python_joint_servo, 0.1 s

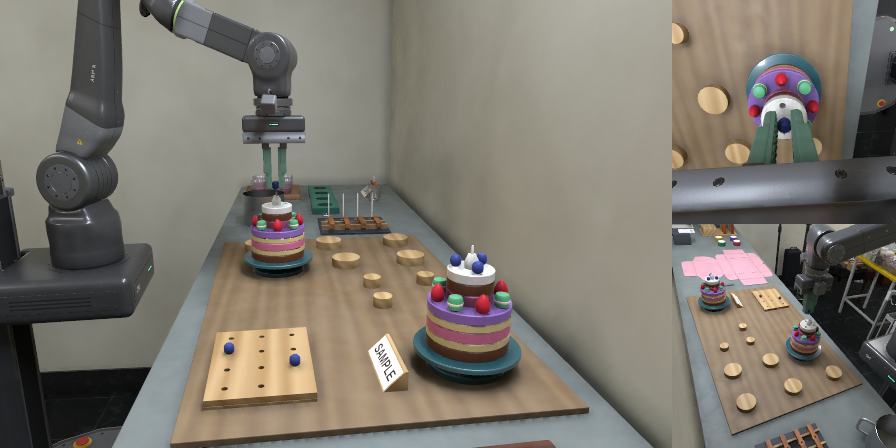R joints 16 23 89 0 68 -104, 461 -179 190, 0 0 -100, -100 3 0, 12. Torso joints 449. Base. Camera 423 -1140 357, 15 96 -25, 99 -16 0
arm.servo_j([0.271, 0.395, 1.561, 0.002, 1.190, -1.809])
arm.gripper.move(0.012)
torso.move(0.449)
base.move(0.000, 0.000, 0.000)

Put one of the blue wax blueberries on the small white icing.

arm.servo_j([0.274, 0.410, 1.571, 0.002, 1.165, -1.812])
arm.gripper.move(0.009)
